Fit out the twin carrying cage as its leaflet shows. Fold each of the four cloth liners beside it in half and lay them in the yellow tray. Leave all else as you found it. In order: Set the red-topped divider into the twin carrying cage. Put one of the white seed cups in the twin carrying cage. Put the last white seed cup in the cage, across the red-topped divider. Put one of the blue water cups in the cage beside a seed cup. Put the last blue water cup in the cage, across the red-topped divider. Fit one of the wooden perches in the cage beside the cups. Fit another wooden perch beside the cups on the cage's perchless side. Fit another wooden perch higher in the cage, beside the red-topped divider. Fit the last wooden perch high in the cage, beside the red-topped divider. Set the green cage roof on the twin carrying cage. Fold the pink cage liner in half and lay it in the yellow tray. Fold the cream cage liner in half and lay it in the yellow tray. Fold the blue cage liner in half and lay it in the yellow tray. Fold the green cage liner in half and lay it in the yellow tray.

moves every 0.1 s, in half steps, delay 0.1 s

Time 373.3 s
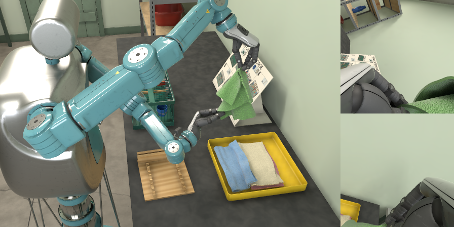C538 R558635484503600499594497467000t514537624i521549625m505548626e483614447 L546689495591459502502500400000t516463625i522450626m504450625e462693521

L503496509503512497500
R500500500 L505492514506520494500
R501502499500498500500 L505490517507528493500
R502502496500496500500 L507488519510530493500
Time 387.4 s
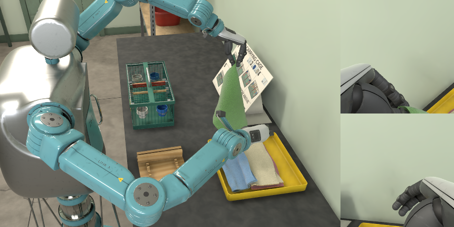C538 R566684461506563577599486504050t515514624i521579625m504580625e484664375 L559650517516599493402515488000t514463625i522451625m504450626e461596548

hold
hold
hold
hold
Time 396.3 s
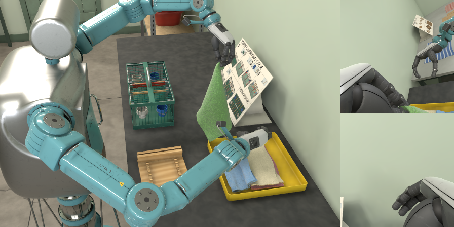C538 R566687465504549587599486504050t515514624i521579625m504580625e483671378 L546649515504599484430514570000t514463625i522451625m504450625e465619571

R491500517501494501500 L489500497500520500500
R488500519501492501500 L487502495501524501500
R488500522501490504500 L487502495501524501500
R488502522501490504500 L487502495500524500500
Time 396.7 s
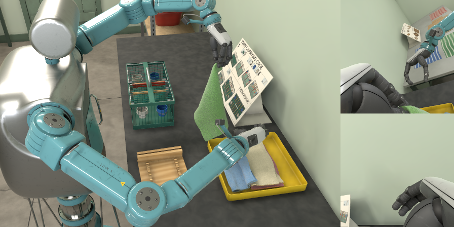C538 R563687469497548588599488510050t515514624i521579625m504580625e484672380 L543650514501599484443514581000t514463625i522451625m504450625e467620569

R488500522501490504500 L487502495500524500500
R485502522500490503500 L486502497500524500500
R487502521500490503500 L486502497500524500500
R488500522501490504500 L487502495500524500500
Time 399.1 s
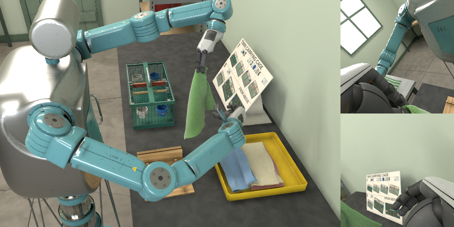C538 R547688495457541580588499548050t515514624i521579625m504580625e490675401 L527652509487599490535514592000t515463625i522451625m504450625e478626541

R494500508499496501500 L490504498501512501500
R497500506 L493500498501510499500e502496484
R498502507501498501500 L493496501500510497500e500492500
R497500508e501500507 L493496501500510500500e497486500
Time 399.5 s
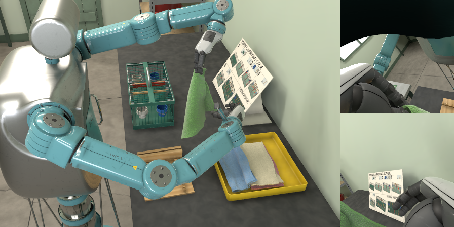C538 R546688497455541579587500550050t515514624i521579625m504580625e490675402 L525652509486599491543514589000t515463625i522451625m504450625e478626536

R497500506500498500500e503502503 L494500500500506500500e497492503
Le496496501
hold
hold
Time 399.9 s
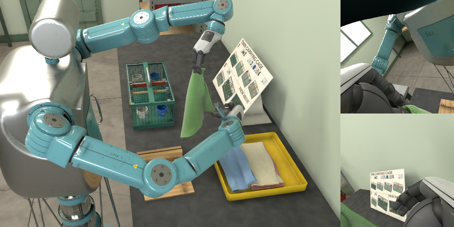C538 R546688498454541579586500551050t515514624i521579625m504580625e490675404 L524652509487599492546514588000t515463625i522451625m504450625e478624537

hold
hold
hold
hold
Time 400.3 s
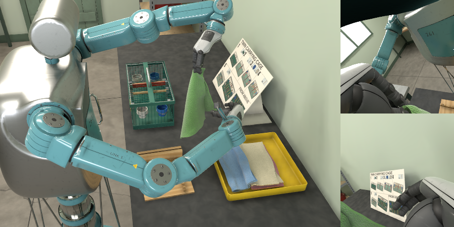C538 R546688498454541579586500551050t515514624i521579625m504580625e490675404 L524652509486599492546514588000t515463625i522451625m504450625e478624537

hold
hold
hold
hold
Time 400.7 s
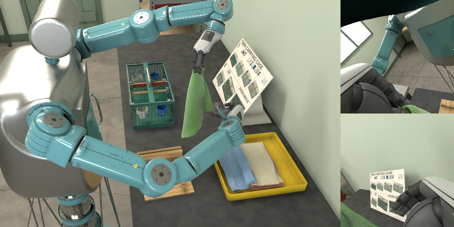C538 R546688498454541579586500551050t515514624i521579625m504580625e490675404 L524652509486599492546514588000t515463625i522451625m504450625e478624537

hold
hold
hold
hold
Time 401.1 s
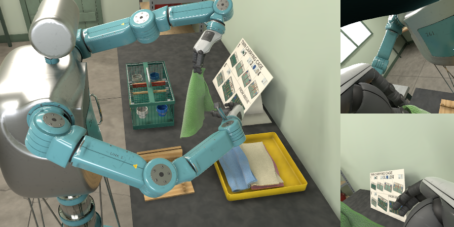C538 R546688498454541579586500551050t515514624i521579625m504580625e490675404 L524652509486599492546514588000t515463625i522451625m504450625e478624537

hold
hold
hold
R500502500m500499500
R498504507t500505500i500495500m500495500
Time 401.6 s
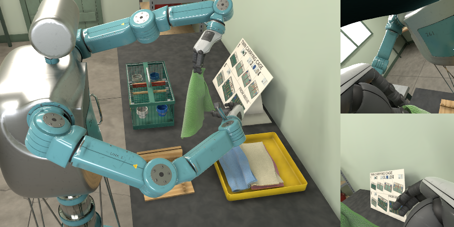C538 R546688498454541579586500551050t515514624i521579625m504580625e490675404 L524652509486599492546514588000t515463625i522451625m504450625e478624537

R494506517
R492508527t500505500m500495500
R489510532t500504500m500499500
R486512535t501513498i500493499m500496499
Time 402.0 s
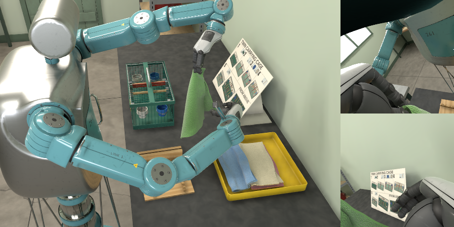C538 R545689501454541579586500551041t515519624i521575625m504575625e490675405 L524652509486599492546514588000t515463625i522451625m504450625e478624536

R485514534t500501500i500499500m500499500
R484514532t500509498i500494499m500496499
R482514531t499494501i500502501m500501501
R485514525
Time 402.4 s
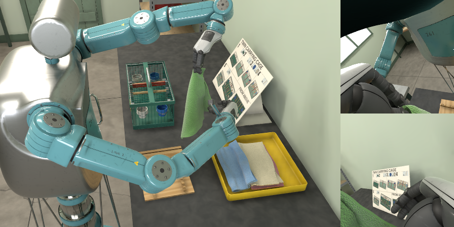C538 R541692509454541579586500551029t515527623i521570624m504571625e489678410 L524652509486599492546514588000t515463625i522451625m504450625e478624536

R490510518
R494504511m500501500
hold
R500500500
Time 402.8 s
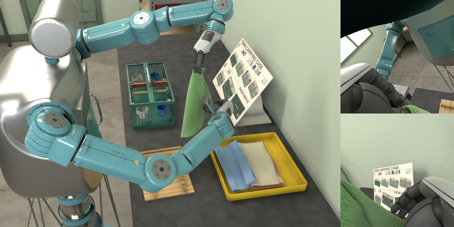C538 R539694512454541579586500551037t515521624i521573625m504573626e489678411 L524652509486599492546514588000t515463625i522451625m504450625e478624536

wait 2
Rt500506500i500495500m500494500
hold
Rt500506500i500495500m500494500
Rt500505500i500495500m500494500
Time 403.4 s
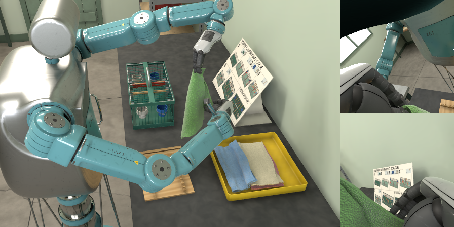C538 R539694512454541579586500551027t515526625i521568625m504568626e489678411 L524652509486599492546514588000t515463625i522451625m504450625e478624536

Rt500505500i500495500m500494500
Rt500505500i500494500m500494500
Rt500504500i500494500m500494500
Rt500505500i500494500m500494500
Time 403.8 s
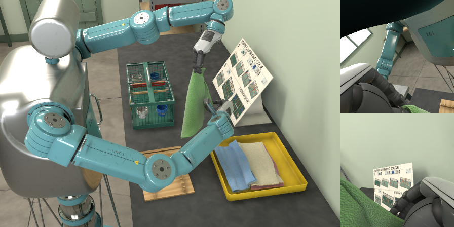C538 R539694512454541579586500551014t515532625i521561626m504560626e489678411 L524652509486599492546514588000t515463625i522451625m504450625e478624536

Rt500505500i500494500m500494500
Rt500505500i500494500m500494500
Rt500505500i500494500m500494500
Rt500505500i500494500m500494500
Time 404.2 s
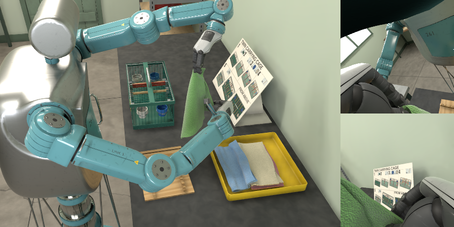C538 R539694512454541579586500551002t515537625i521554626m504553626e489678411 L524652509486599492546514588000t515463625i522451625m504450625e478624536

Rt500506500i500493499m500494500
Rt500508499i500493498m500494499
Rt501512496i499492497m500495497
Rt502526490i498484493m501490494
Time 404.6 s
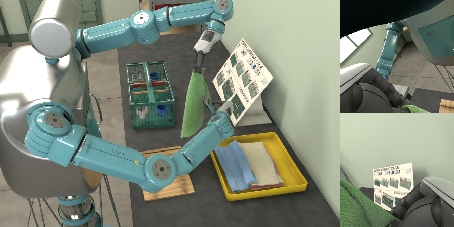C538 R539694512454541579586500551000t515536626i522550626m504550627e489678411 L524652509486599492546514588000t515463625i522451625m504450625e478624536

Rt504538482i496477489m502486492
Rt505541480i498475487m502486492
hold
hold
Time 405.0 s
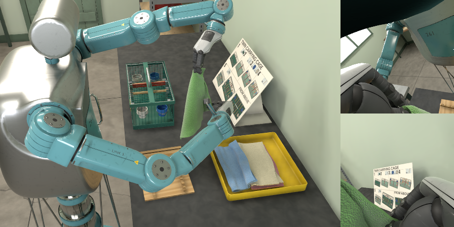C538 R539694512454541579586500551000t515538626i521549625m503548626e489678411 L524652509486599492546514588000t515463625i522451625m504450625e478624536

hold
hold
hold
hold
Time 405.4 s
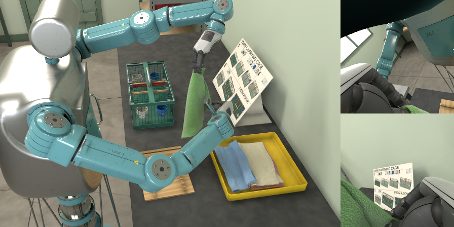C538 R539694512454541579586500551000t515538626i522549625m503548626e489678411 L524652509486599492546514588000t515463625i522451625m504450625e478624536

hold
hold
hold
hold
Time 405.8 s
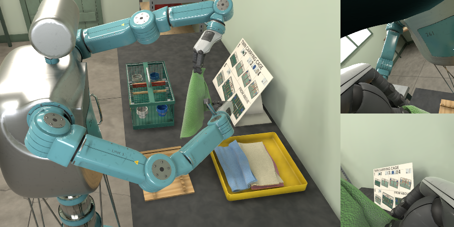C538 R539694512454541579586500551000t515538626i522549625m503548626e489678411 L524652509486599492546514588000t515463625i522451625m504450625e478624536

hold
hold
hold
hold
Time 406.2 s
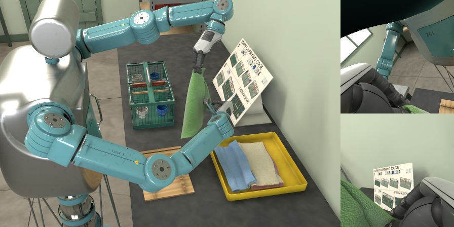C538 R539694512454541579586500551000t515538626i522549625m503548626e489678411 L524652509486599492546514588000t515463625i522451625m504450625e478624536

hold
hold
hold
hold
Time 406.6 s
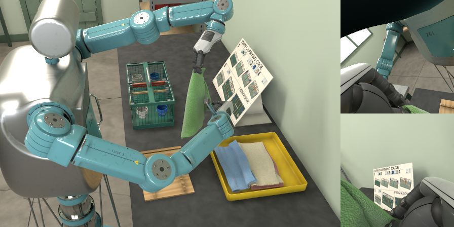C538 R539694512454541579586500551000t515538626i522549625m503548626e489678411 L524652509486599492546514588000t515463625i522451625m504450625e478624536

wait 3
L500500500501502499500
R501500499 L500502500502504496500
R503502497 L501502499504506493500
R504502499 L503502500507510490500
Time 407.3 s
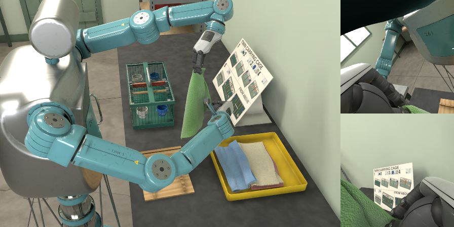C538 R539694512454541579586500551000t516538626i522549625m503548626e489678411 L524652508487599493547513587000t515463625i522451625m504450625e478624536

R504502499 L504502499509514489500
R507500496 L504502499509516486500
R507500496499500499500 L504504499512520483500
R507502496 L504504502515524481500
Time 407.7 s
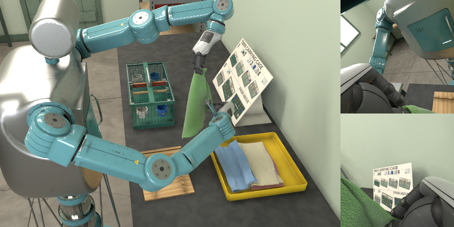C538 R541694511454541579586500551000t516538626i522549625m503548626e489678412 L525653509497600500557502582000t515463625i522451625m504450625e477622534

R507502496497502500500 L503504500516526479500
R509502495497502500500 L503504500516526479500
R507500496497502497500 L501504501515528481500
R507502496 L503504500516530482500
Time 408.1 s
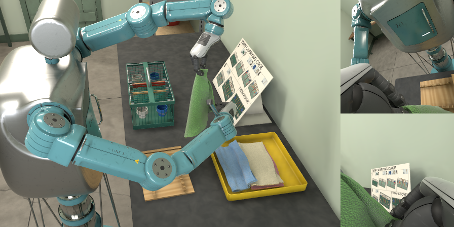C538 R542695510455542578587500550000t516538626i522549625m503548626e490677412 L527654509510599510568486572000t515463625i522451625m504450625e476618536

R509500495497502497500 L504504502516530482500
R509500495 L503504500515528483500
R509500495496502498500 L503504503513526485500
R507500496 L503504503515526486500
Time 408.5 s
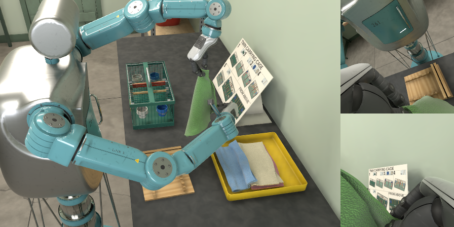C538 R544695509456544578587500549000t516538626i522549625m503548626e490676412 L528655510527595517580468551000t515463625i522451625m504450625e474613537

R507500493497502497500 L504504502515528486500
R507500493497502497500 L503504500516530485500
R509500495496502498500 L503504500516532485500e490478501
R509500495496502498500 L504504502516532488500
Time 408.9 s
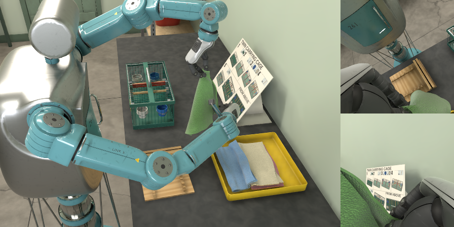C538 R546695508458547578588499548000t516538626i522549625m503548626e491676411 L529655510541589520584455529000t515463625i522451625m504450625e472609538

R509500492497502497500 L504506502517532489500
R509500492497502497500 L504506502517530489500
R507500493497502497500 L503504503516528488500
R507500496496502498500 L504504504514528489500
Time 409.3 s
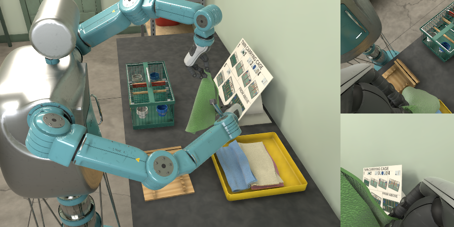C538 R547695507460550577588499547000t516538626i522549625m503548626e491675411 L531656511552583520584446504000t515463625i522451625m504450625e470606539

R509498495496502498500 L506506503516530491500e492484500
R509498492496502496500 L507506502517530492500
R507500490496502496500 L504504502517532492500
R509500492494502497500 L504506502519532491500
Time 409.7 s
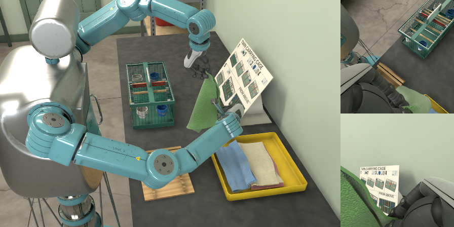C538 R549695505462553576589498546000t516538626i522549625m503548626e491673410 L532657511562577517578441480000t515463625i522451625m504450625e469604539

R510500493496502498500 L506506503519532491500
R509500492496502498500 L506506503517532492500
R507500490496502496500 L507506502516530493500e500502514
R507500490496502496500 L507506502516528493500
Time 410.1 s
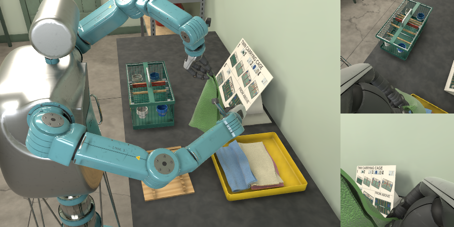C538 R551695503464556575590498544000t516538626i522549625m503548626e492672409 L534658512570571511567441455000t515463625i522451625m504449625e468603541

R510500490496502496500e504488493 L507506502516528493500
R510500490494502497500 L507506502517530492500
R509500489494502497500 L507506502517532492500e498502516
R507500487496504498500 L507506502519532493500e504512521
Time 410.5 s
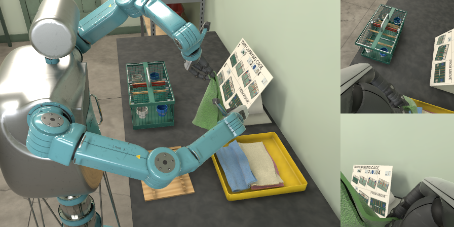C538 R553695502466559574590497543000t516538626i522549625m503548626e493670408 L535659511574567505555444438000t515463625i522451625m504449625e467602542

R507500487494504497500 L507506502517532495500
R509498486496502496500 L508506500517532495500
R506498486496502496500 L508506500519532493500
R506500486494502497500 L508506500517532492500
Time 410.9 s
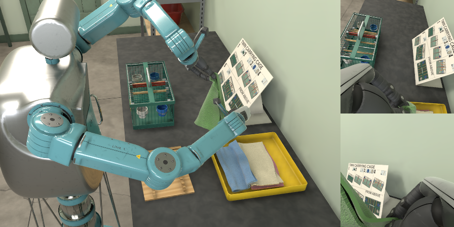C538 R555695498470562572591496541000t516538626i522549625m503548626e493669406 L537661511577563494533452418000t515463625i522451625m504450625e467604547

R506500486494504497500 L508506500516532493500
R507500485494504497500 L508506500516532493500
R506498483493502496500 L508506500516530493500
R506496483493502496500 L510506499516530493500
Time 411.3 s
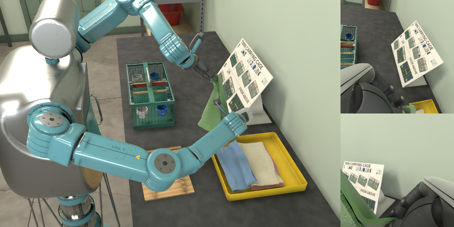C538 R557695495473566570592496539000t515538626i522549625m503548626e493667403 L539662511578561484510462408000t515463625i522451625m504450625e466603550

R506498483496502496500 L510506499516530493500e493494513
R506498483496504496500 L508504500514530495500e493494510
L504502499510518496500
R500498497
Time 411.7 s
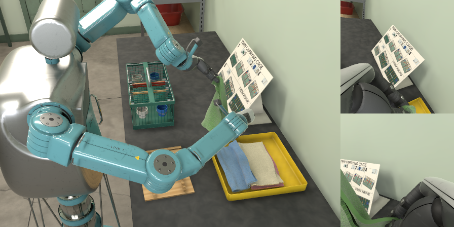C538 R558695492476569568592494538000t515538626i522549625m503548626e493667401 L541663510576560475491471405000t515463625i522451625m504450625e465602552

hold
hold
hold
hold
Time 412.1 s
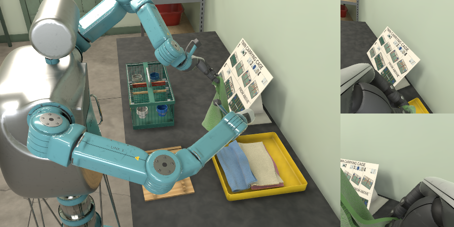C538 R558695492477569568592494538000t515538626i522549625m503548626e493666401 L541663510576560474489473404000t515463625i522451625m504450625e465602552

hold
L500500500500502500500
hold
hold
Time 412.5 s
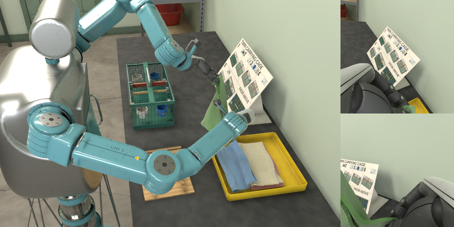C538 R558695492477569568592494538000t515538626i522549625m503548626e493666401 L541663510576560474488473404000t515463625i522451625m504450625e465602552

hold
R502498490496500498500 L506502500504514496500
R505496482494502497500 L511504500512528492500
R508496479493504496500 L513506499513532490500
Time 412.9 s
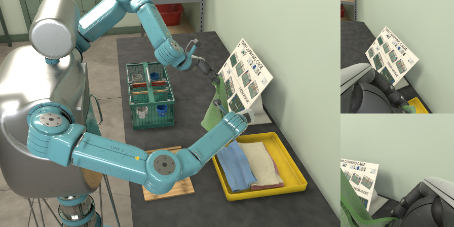C538 R558694490477571567593494538000t515539626i522549625m503548626e493666399 L542663510575559470481475405000t515463625i522451625m504450625e464603555

R508496482493504496500 L511504497510530490500e490492512
R506494480493504496500 L511506497509532492500e486486511
R508492479492504494500 L513504499509536489500e485488514
R506492480492504494500 L516504499506536489500e490498521
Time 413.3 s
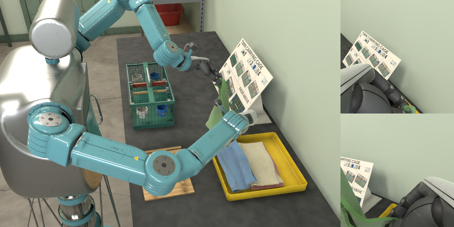C538 R560694486482574564593493535000t515539626i522549625m503548626e493663397 L544664509570557458458485410000t515463625i522451625m504450625e462601557

R509492480493504496500 L516502499503534489500e491504525
R508492479492504494500 L516502499503534489500e494512531
R508488479492504494500 L514502498503536489500e495518535
R508486482492504494500 L513500499503534489500e496520534
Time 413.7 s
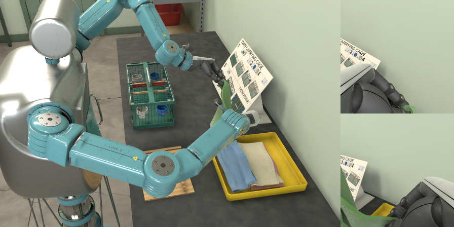C538 R561692482486578561594491533000t515539626i522549625m503548626e493661394 L547665508564553444439491422000t515463625i522451625m504450625e461602561

R506488483493504496500 L513500499503532489500e496520531
R505488485493504496500 L513500502506532489500e498522530
R506488486492504494500 L514500503507532487500e496524531
R504484490492504494500 L513498507510534488500e496526531
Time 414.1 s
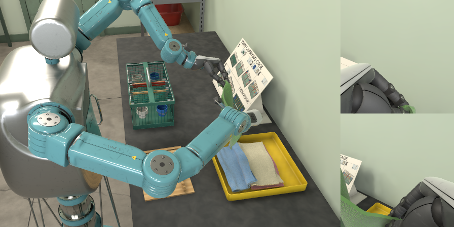C538 R563689478491582556595489531000t515539626i522549625m503548626e493658392 L549665507551551431419500441000t515463625i522451625m504450625e460607569

R503484492492504494500 L512498510512534489500e496528531
R502480493490504493500 L511496512514532489500e495522527
R500482494490504493500 L511496512516530491500e498522521
R500478494487506493500 L512496513520530492500e498514513
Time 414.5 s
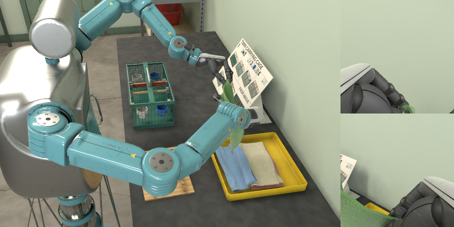C538 R564686476497586551595486529000t515539626i522549625m503548626e493654391 L551664509538554425408512462000t515463625i522451625m504450625e459612575

R499474496486508491500 L514494515523528495500e498504504
R500472497485508490500 L512492516526524498500
R499470499486508488500 L512492516530520499500
R499470501485506490500e504470507 L511494514531516501500
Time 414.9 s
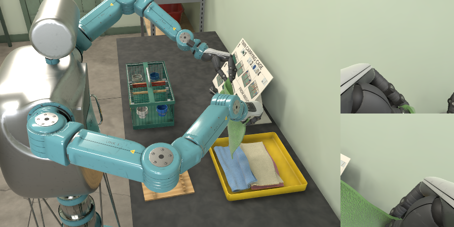C538 R564681475506591542595482525000t516539626i522549625m503548626e494650391 L554664513525566429403519483000t515463625i522451625m504450625e459611574

R500474503485508490500e504470510 L511496514534510504500
R501474504485508490500 L510496513535504505500e504460455
R503474503486508491500 L508494512534500504500e503464456
R503476503486506491500 L510496510534498504500e502474462
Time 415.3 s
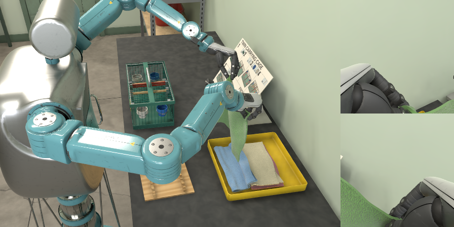C538 R565675475515594532595478522000t516539625i522549625m503548626e495644393 L555663516519582446402519494000t515463625i522451625m504450625e460604566

R503476503488506490500 L510498510534494501500e502478465
R503478503488506490500 L510500510534492498500e504482466
R503478503486508491500 L510498507535490497500e502482465
R504480504486508491500 L510500507534488495500e505486465
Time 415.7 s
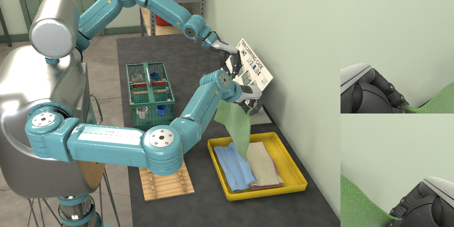C538 R566670475523595522594473520000t516539625i522549625m503548626e495640397 L557664519520593468402520495000t515463625i522451625m504449626e461600559

R506480503486508491500 L510500507531488492500e504486466
R506482503486506491500 L508502506529488489500e504490469
R504482504489504491500 L507500504524488488500e503494475
R503486503492504494500 L506502503520490489500e506502486
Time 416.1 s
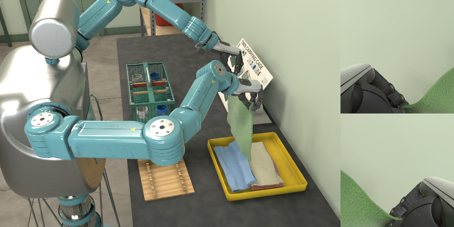C538 R567667475529595513593469518000t516539625i522549625m503548626e496637400 L559664521526596489404525491000t515463625i522451625m504449626e461598554

R504488502492504494500 L504500502517492489500e507508499
R503492500 L504502502512496492500
R501496501497502497500 L501502501507498496500e506508506
hold
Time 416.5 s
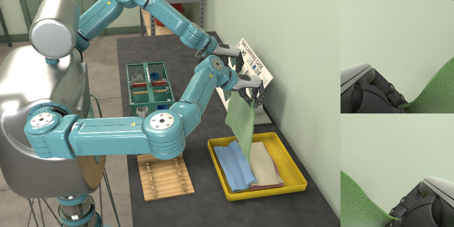C538 R568664475533594507593466517000t516539625i522549625m503548626e496635402 L561664522534594502406534490000t515463625i522451625m504449626e463599552

hold
hold
hold
hold
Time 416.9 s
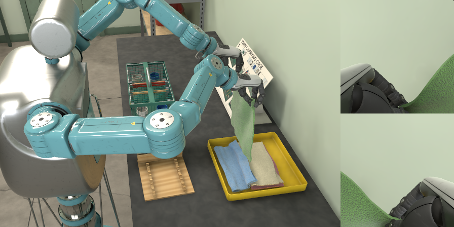C538 R568664476534594506592466517000t516539625i522549625m503548626e496635403 L561664523534594504407534490000t515463625i522451625m504449626e463600553

hold
hold
hold
hold
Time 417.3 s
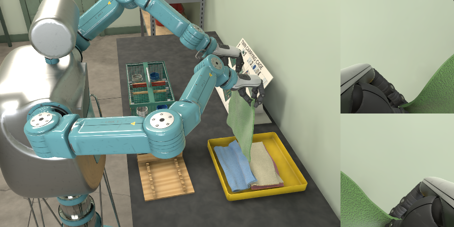C538 R568664476534594506592466517000t516539625i522549625m503548626e496635403 L560664523534594504407534490000t515463625i522451625m504449626e463600553

hold
hold
hold
hold
